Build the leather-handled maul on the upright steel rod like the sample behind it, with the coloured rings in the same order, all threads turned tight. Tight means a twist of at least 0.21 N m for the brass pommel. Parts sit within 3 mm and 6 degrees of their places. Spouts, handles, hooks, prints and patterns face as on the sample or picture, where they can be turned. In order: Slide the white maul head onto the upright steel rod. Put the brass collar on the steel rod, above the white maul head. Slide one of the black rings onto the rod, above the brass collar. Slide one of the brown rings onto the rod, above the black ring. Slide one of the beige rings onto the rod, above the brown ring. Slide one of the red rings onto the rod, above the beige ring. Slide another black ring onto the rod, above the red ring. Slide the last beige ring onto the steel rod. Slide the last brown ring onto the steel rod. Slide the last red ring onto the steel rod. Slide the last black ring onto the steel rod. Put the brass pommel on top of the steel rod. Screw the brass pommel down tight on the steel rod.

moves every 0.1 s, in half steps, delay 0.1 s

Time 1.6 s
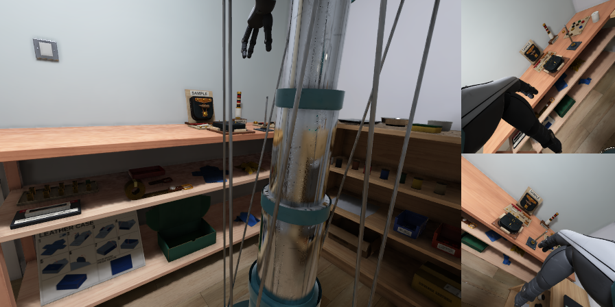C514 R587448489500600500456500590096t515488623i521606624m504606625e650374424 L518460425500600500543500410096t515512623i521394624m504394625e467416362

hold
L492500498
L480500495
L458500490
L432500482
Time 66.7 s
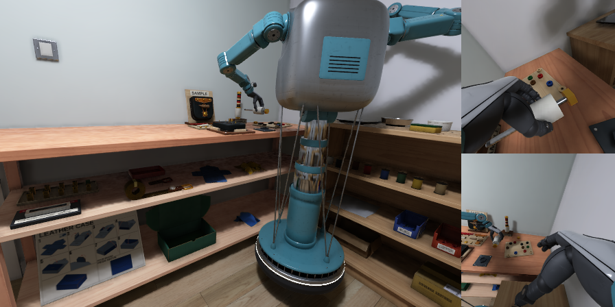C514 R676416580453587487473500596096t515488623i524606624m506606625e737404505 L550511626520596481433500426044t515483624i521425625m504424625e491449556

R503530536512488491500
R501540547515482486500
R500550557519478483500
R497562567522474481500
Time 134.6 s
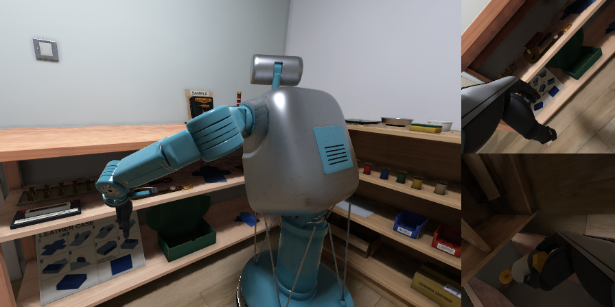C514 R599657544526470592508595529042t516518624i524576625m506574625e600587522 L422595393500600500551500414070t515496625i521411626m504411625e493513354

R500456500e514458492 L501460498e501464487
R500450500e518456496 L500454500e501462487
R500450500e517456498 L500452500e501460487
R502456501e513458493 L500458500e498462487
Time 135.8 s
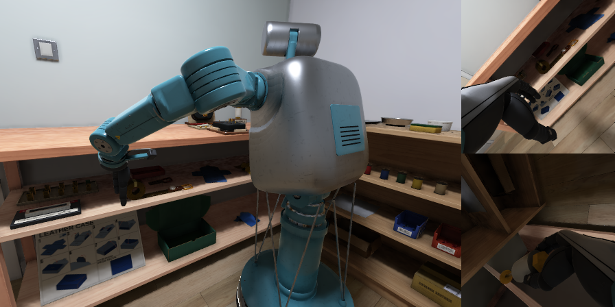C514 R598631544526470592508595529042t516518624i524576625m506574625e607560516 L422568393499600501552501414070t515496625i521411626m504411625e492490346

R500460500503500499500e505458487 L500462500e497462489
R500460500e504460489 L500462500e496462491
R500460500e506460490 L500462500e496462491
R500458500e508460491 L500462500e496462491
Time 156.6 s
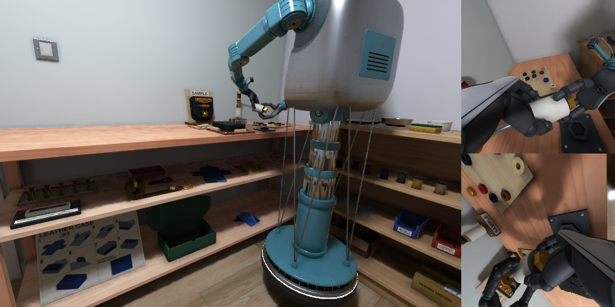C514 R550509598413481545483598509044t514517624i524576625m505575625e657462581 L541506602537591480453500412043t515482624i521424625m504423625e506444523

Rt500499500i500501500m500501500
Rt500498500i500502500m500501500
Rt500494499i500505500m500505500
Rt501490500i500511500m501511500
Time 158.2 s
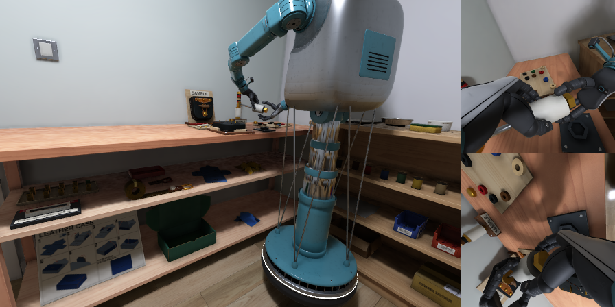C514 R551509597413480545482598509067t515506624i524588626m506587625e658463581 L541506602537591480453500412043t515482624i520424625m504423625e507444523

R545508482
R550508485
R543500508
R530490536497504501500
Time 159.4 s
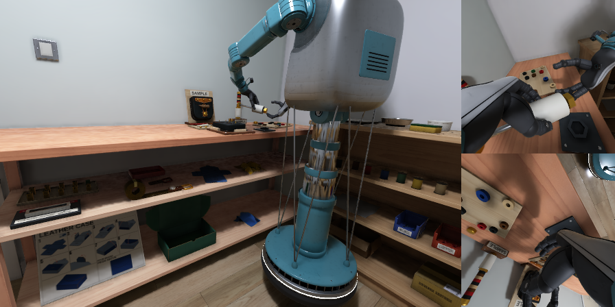C514 R567507606430490571472595485067t515506624i524588626m506587625e671461581 L541507602537591480453500412043t515482624i520424625m504423625e507445523

R504492514472524509500 L484520488
R504492514472524509500 L484522488
R505492516474524510500 L485522489502498501500e493504492
R505492516475522509500 L485522489
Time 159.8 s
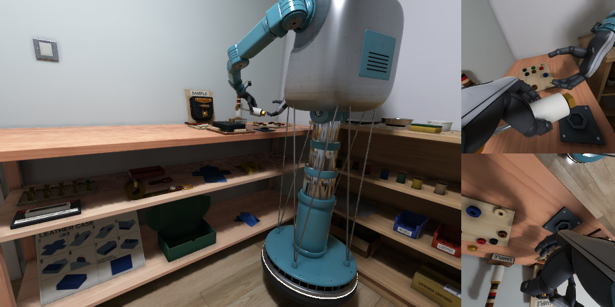C514 R568506610444503583461588471067t515506624i524588626m506587625e670461582 L538512599538591481454500411043t515482624i520424625m504423625e506447521

R503492515473522508500 L487522490501500503500
R503490515472524509500 L491526492
R505490516474524510500 L497528498
R506490517475524509500 L500528500500498500500
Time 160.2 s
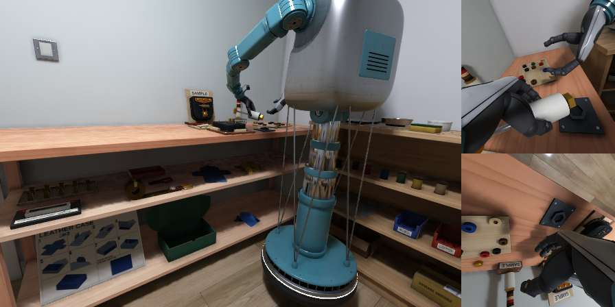C514 R570505614459517590450578462067t515506624i524588626m506587625e669460582 L535518597537591481455500411043t515482624i520424625m504423625e506449520

R507490516473522508500e496486511 L500528500
R507488516472522509500 L500526500501498503500
R510490515472524509500 L500520500
R510488515474524510500 L499512502
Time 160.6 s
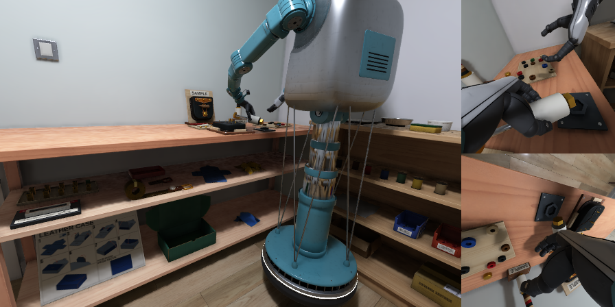C514 R572503618473534590438565457067t515506624i524588626m506587625e668458584 L535525597537591482456500410043t515482624i520424625m504423625e510453521

R511488513475524509500 L500504500
R514488512473522508500
R513488510472522509500
R515488511474524510500
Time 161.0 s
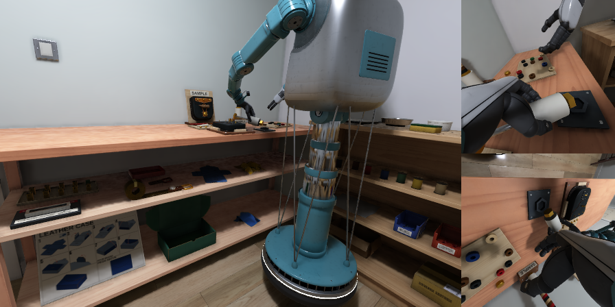C514 R575501620485550585426552457067t515506624i524588626m506587625e668456585 L535526597536591482456500410043t515482624i520424625m504423625e512453521

R515486511475524509500
R516486509473524508500
R516488509472522509500
R516488509474522510500
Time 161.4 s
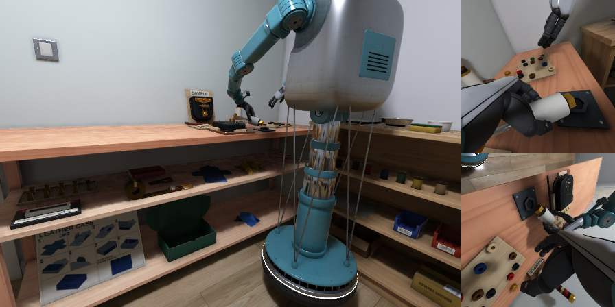C514 R578499622496566575416538462067t515506624i524588626m506587625e669455586 L535526597536591482456500410043t515482624i520424625m504423625e512453521

R516488509475524509500
R516488509473524508500
R516486509472524509500
R516488509472522509500
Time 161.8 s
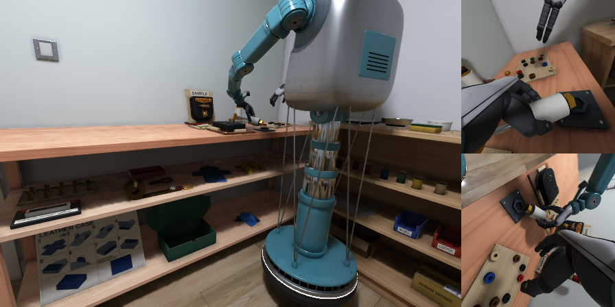C514 R582497623503580560408525471067t515506624i524588626m506587625e671454586 L535526597536591482456500410043t515482624i520424625m504423625e512453521

R517488510475522509500
R516488512475524509500
R516488509472524509500
R516488509472522509500
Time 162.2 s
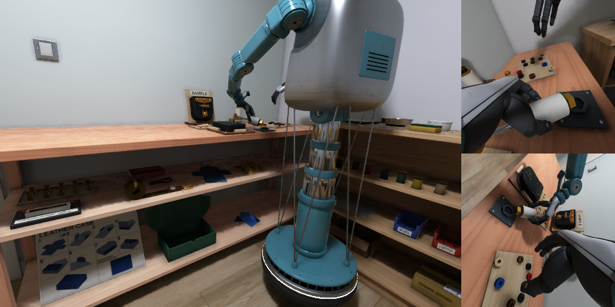C514 R586495625506591541402514484067t515506624i524588626m506587625e672453587 L535526597536591482456500410043t515482624i520424625m504423625e512453521

R517490510475522509500
R519490511475524509500
R519490511472524509500
R517490510472522509500
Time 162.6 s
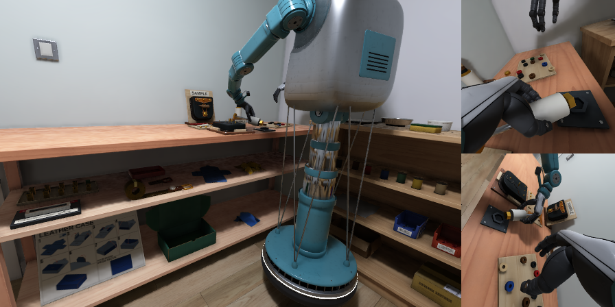C514 R589493626505598521400505499067t515506624i524588626m506587625e674452587 L535526597536591482456500410043t515482624i520424625m504423625e512453521

R512492507483516506500
hold
hold
hold
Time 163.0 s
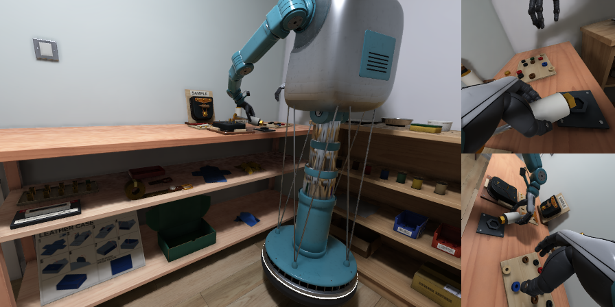C514 R591492627503599510400502508067t515506624i524588626m506587625e675452587 L535526597536591482456500410043t515482624i520424625m504423625e512453521

hold
L499496502
R501502498
hold
L499496502
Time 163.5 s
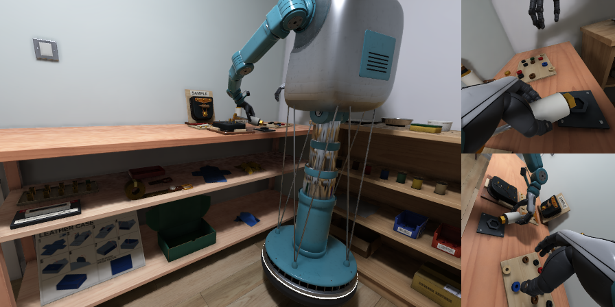C514 R591492627503599510400502508067t515506624i524588626m506587625e675452586 L535526597536591482456500410043t515482624i520424625m504423625e512453522

hold
hold
R511492504489508503500
R522486510481514505500
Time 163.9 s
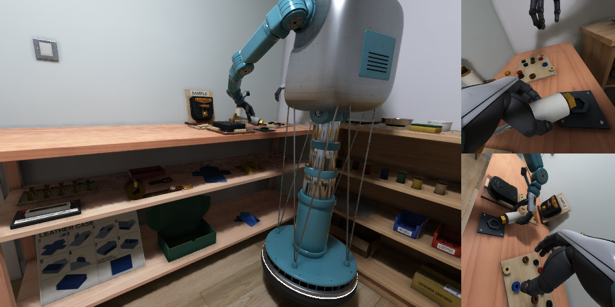C514 R592492627502600509400502509067t515506624i524588626m506587625e675452586 L535526598536591482456500410043t515482624i520424625m504423625e512453522

R522488510485512506500
R517492507
hold
hold
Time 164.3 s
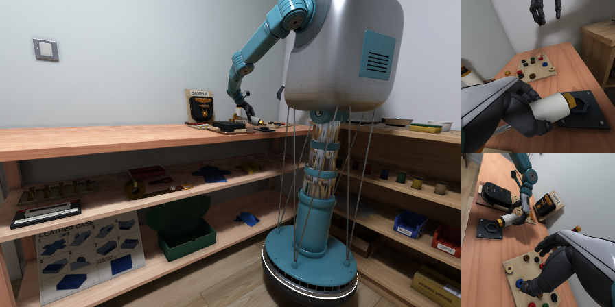C514 R596490628500600500401500516067t515506624i524588626m506587625e678451586 L535526598536591482456500410043t515482624i520424625m504423625e512453522

hold
L501500498
L501502498501500503500
L501504498
L501502498501500503500
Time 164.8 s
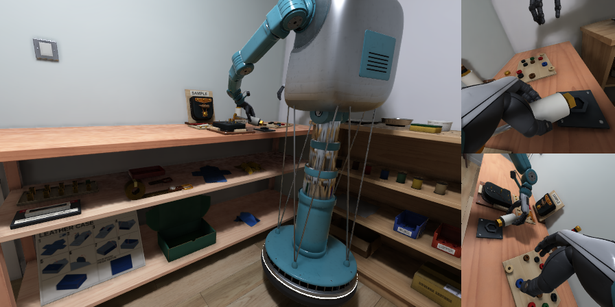C514 R596490628500600500401500516067t515506624i524588626m506587625e678451586 L535527597536592482456499410043t515482624i520424625m504423625e512453521

L501502498
L500500500503500504500
hold
L500498500503500504500
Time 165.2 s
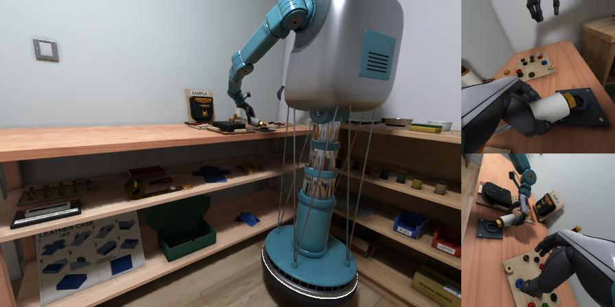C514 R596490628500600500401500516067t515506624i524588626m506587625e678451586 L535528597534592483456499410043t515482624i520424625m504423625e511454521

L503496499503500506500
L503494499504500509500
L503492499504500509500
L503490499504500509500
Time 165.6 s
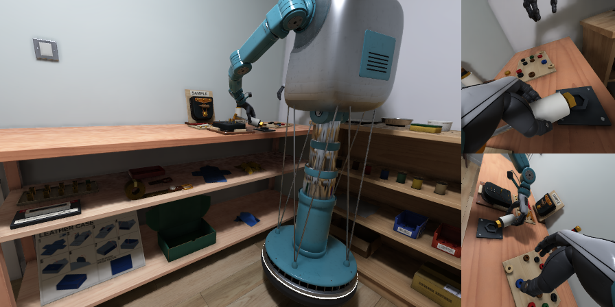C514 R596490628500600500401500515067t515506624i524588626m506587625e678451586 L536528597530594485456499410043t515482624i520424625m504423625e509453519

L504488497507500513500
L506488497508500514500
L506488497507500516500e479472497
L508486498507500516500e480466503
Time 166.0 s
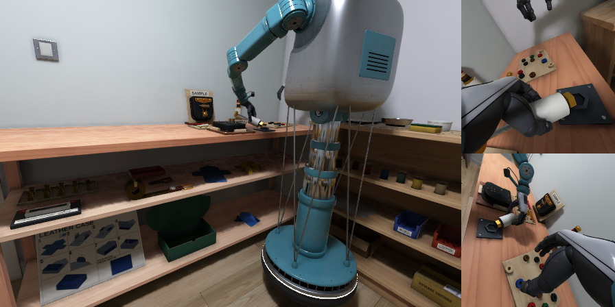C514 R596490628500600500401500515067t515506624i524588626m506587625e678451586 L536526597521597489456499410043t515482624i520424625m504423625e504450517

L509486496507500516500
L513486493508500518500
L513486493510500519500
L513486493508500518500
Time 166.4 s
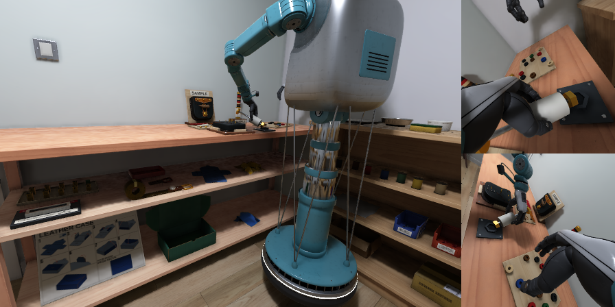C514 R596490628500600500401500516067t515506624i524588626m506587625e678451586 L538524596509599494456499410043t515482624i520424625m504423625e500443518

L513488493507500520500
L513488493508500518500
L509492496505500512500
hold
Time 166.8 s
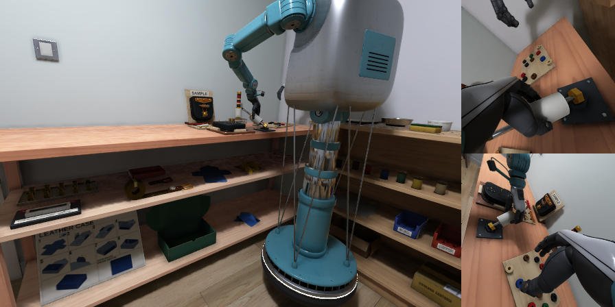C514 R596490628500600500401500515067t515506624i524588626m506587625e678451586 L540522595495600501456498410043t515482624i520424625m504423625e499439519

hold
hold
hold
L506500497503500504500
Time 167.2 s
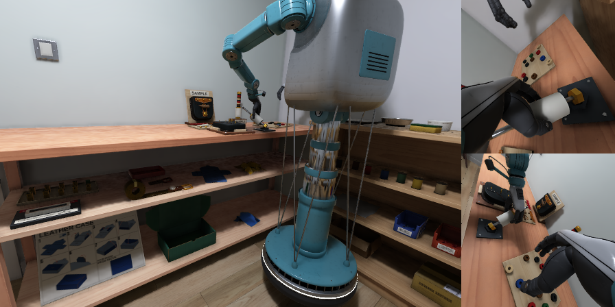C514 R596490628500600500401500515067t515506624i524588626m506587625e678451586 L540521595493600501457498410043t515482624i520424625m504423625e499439519

L512500495506500510500
L515500494507500513500
L515498494505500512500
L513498493505502512500
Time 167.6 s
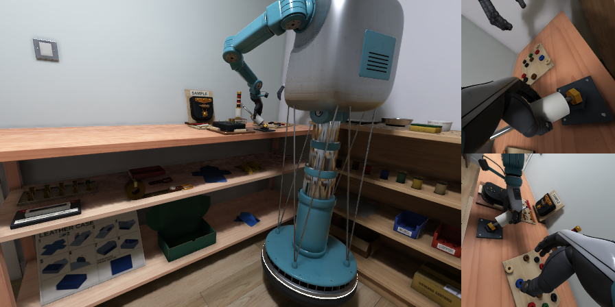C514 R596490628500600500401500515067t515506624i524588626m506587625e678451586 L542522594486599505457498410043t515482624i520424625m504423626e499440518

L513498493505502512500t503460486i500528492m500517495
L512498495507500513500
L513496493507500513500
L510496494507500513500
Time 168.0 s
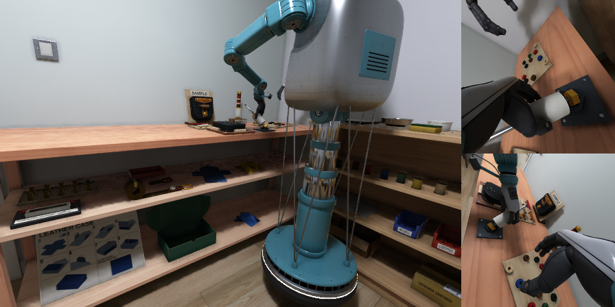C514 R596490628500600500401500516067t515506624i524588626m506587625e678451586 L544521593478597509456498410043t515482624i521424625m503423626e500443518

L510496494507500513500e508502507
L510498494506500515500
L510498494506500515500
L510500494506500515500
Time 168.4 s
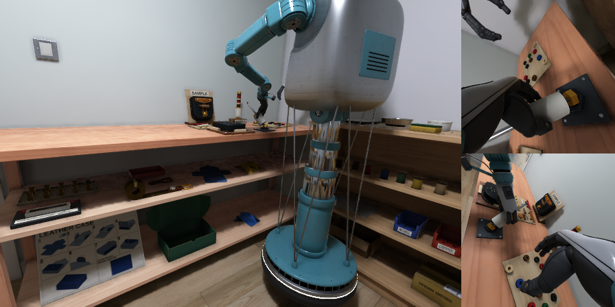C514 R596490628500600501401500516067t515506624i524588626m506587625e678451586 L546521592468594513457498410043t515482624i522424625m503423626e502444519

L510500494507500513500
L506500497
hold
L500498500499500502500
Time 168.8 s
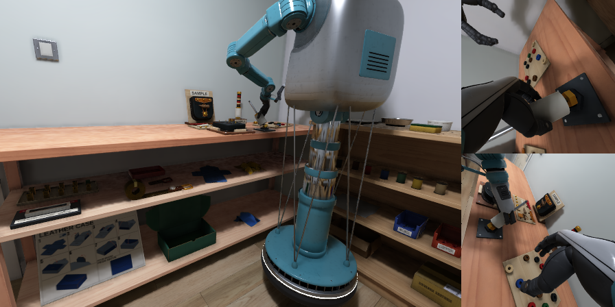C514 R596490628500600500401500516067t515506624i524588626m506587625e678451586 L548520592462591516457498410043t515482624i522424625m503423626e504446519

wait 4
L501500498
hold
hold
L502500497503500506500
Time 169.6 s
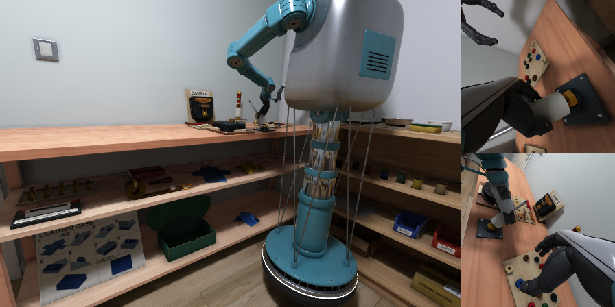C514 R596490628500600500401500515067t515506624i524588626m506587625e678451586 L548520592462591516457498410043t515482624i522424625m503423626e504445520

L505498496505500512500
L506496497505500512500
L505494496505500512500
L504494497505500512500
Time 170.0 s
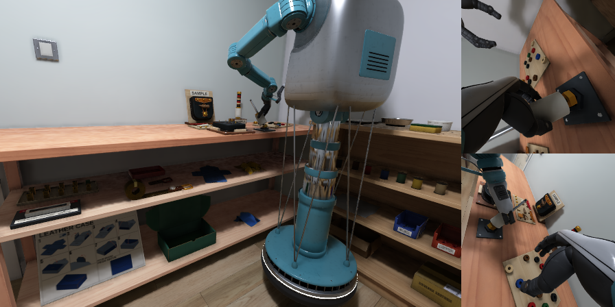C514 R596490628500600500401500516067t515506624i524588626m506587625e678451586 L548520591457588518457498410043t515482624i522424625m503423626e505446520

L505494498507502513500
L506494497507502513500
L507494495505500512500
L507494495505500512500
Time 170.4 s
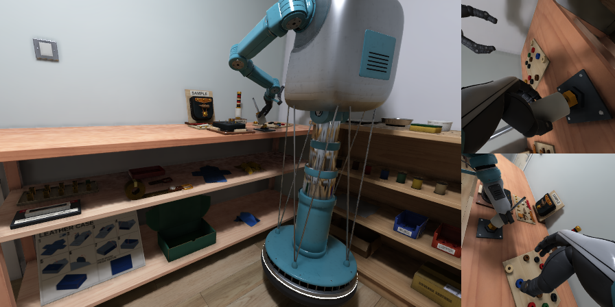C514 R596490628500600500401500516067t515506624i524588626m506587625e678451586 L549519591449583522457498410043t515482624i522424625m503424626e507448521

L508494498505500512500
L509496496505500512500
L507496495507500513500
L507496495507500513500
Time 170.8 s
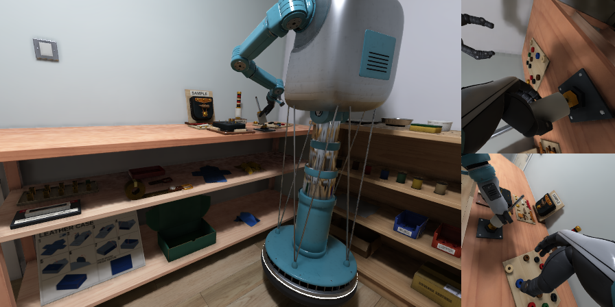C514 R596490628500600500401500516067t515506624i524588626m506587625e678451586 L550518590443578525457497410043t515482624i522424625m503424626e510449523

L506496497505500512500
L505496498
L503498499501500503500
hold
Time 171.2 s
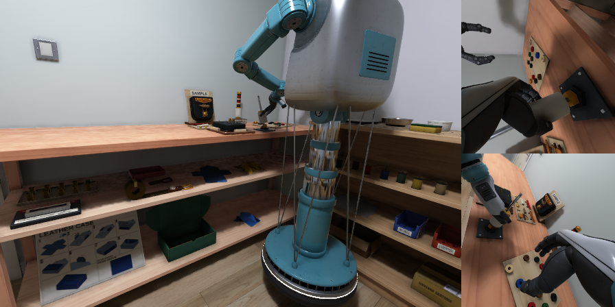C514 R596490628500600500401500516067t515506624i524588626m506587625e678451586 L552517590437573527458497409043t515482624i522424625m503424626e512450524

hold
L500498500501500503500
L503498499502500505500
hold
L503498499502500505500
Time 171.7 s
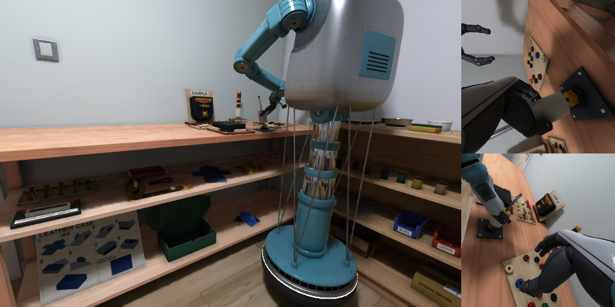C514 R596490628500600500401500516067t515506624i524588626m506587625e678451586 L552517590436571528458497409043t515482624i522424625m503424626e513450524

L504498497503500506500e511498509
L506498497505500507500m501517494
L506500497504500509500
L506500497502500508500
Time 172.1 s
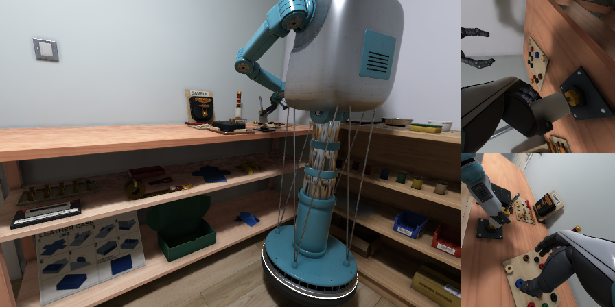C514 R596490628500600501401500516067t515506624i524588626m506587625e678450586 L553517589433568529458497409043t515482624i522424625m504424626e515450525

L506500497502500508500
L506500497504500509500
L506498497504500509500
L506498497503500506500
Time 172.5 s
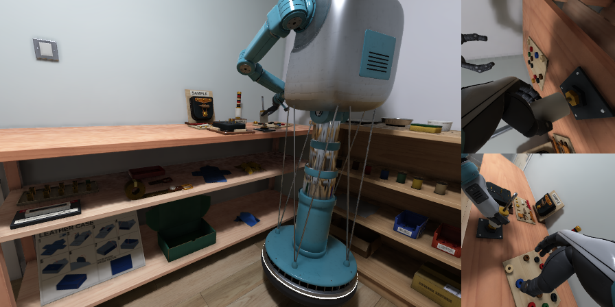C514 R596490628500600500401500516067t515506624i524588626m506587625e678450586 L554517589429563531458497409043t515482624i522424625m504424626e518452526

L504498497503500504500
L500500500501500503500
hold
hold
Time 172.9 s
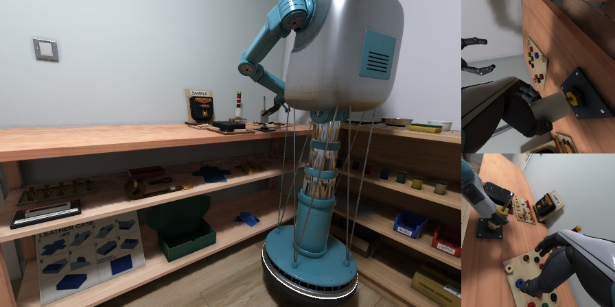C514 R596490628500600501401500515067t515506624i524588626m506587625e678450586 L555516588427560532458497409043t515482624i522424625m504424626e519452527

L501502498501500503500
L504504497503500504500
L504506497502500505500
L506506497502500505500
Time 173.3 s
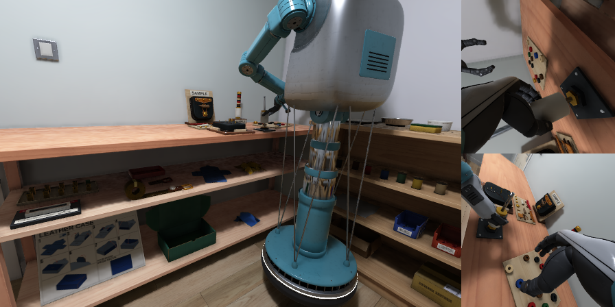C514 R596490628500600501401500516067t515506624i524588626m506587625e678450586 L555517588426559532458497409043t515482624i522424625m504424626e520453527

L507506495502500505500
L506506497503500504500
L501508498503500504500
L501510498
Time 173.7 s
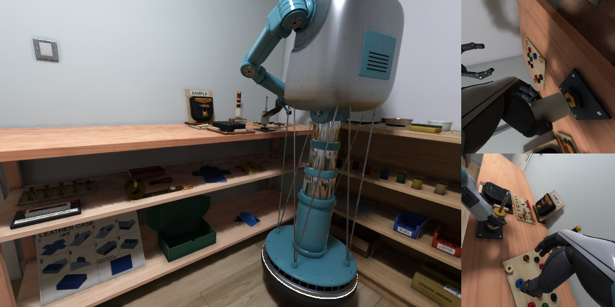C514 R596490628500600501401500516067t515506624i524588626m506587625e678450586 L556518588424556533458497409043t515482624i522424625m504424626e522455527

L501512498
L501514498
L501514498
L501512498
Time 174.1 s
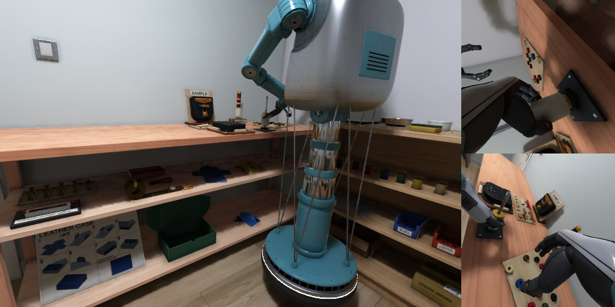C514 R596490628500600501401500516067t515506624i524588626m506587625e678450586 L557521587424555533458497409043t515482624i522424625m504424626e524456527

L500508500501500503500e503516490
L500506500e501518489
L500506500e501510494
L500504500
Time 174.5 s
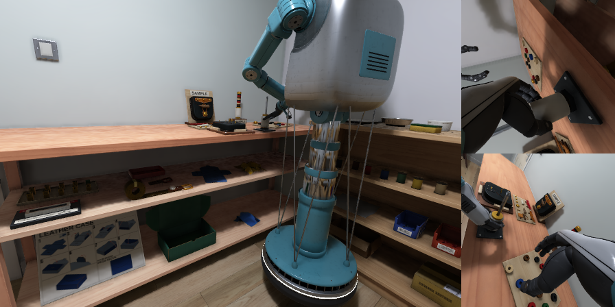C514 R596490628500600500401500515067t515506624i524588626m506587625e678451586 L557523587423554534458497409043t515482624i522424625m504424626e525459525

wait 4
L501502498
hold
hold
L500502500
hold
Lt503469491i498521495m501513496
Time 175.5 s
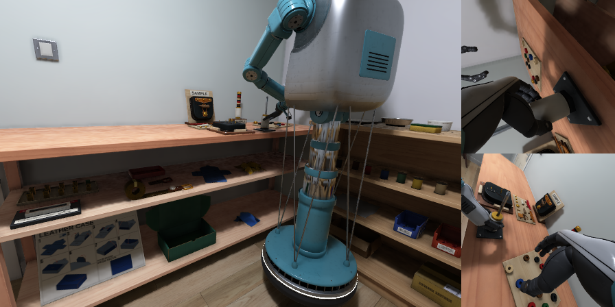C514 R596490628500600501401500516067t515506624i524588626m506587625e678451586 L557523587423554534458497409043t515482624i522424625m504424626e525460525

Lt501489498i499507499m500505499
Lt500501500i501500500m500499500
Lt500501500i501499500m500499500
Lt500501500i501498500m500498500
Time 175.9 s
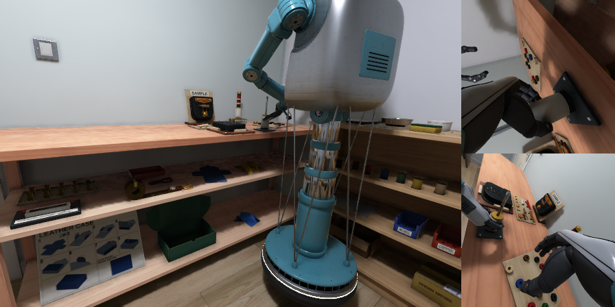C514 R596490628500600500401500516067t515506624i524588626m506587625e678451586 L557523587423554534458497409047t515485624i521423625m504422626e525460525

Lt500501500i500498500m500498500
Lt501505500i500495500m500495500
Lt501510500i500490500m500490500
Lt500513500i500486500m500486500
Lt500511500i499488500m500488500
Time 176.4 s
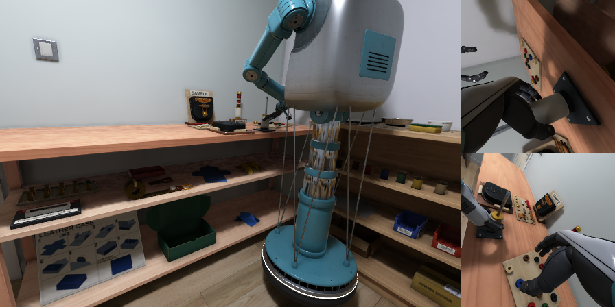C514 R596490628500600501401500515067t515506624i524588626m506587625e678451586 L557524587423554534458497409063t515492624i522414626m504414626e525460525

Li499494500m500494500
hold
hold
Lm501500499
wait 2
L509494496
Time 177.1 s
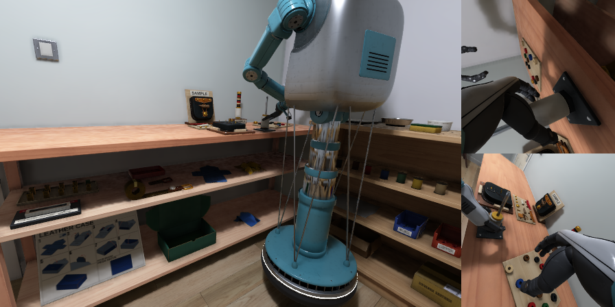C514 R596490628500600501401500516067t515506624i524588626m506587625e678451586 L557523587423554534458497409081t515501624i521405626m504406625e525460525

L522484489
L543470481
L557458472
L552448460
